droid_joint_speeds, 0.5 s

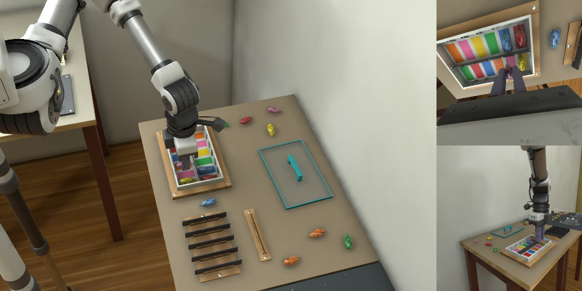R joints -63 107 116 139 98 61 113, 543 7 49, 0 0 -100, -13 -99 0, 16. Torso joints 643. Base. Camera 303 -786 1071, 25 60 -76, 93 -38 0

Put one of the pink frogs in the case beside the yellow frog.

[0.06, -0.10, 0.14, -0.05, 0.16, -0.03, -0.06, 0.88, 0.000, 0.000, 0.000, 0.000]
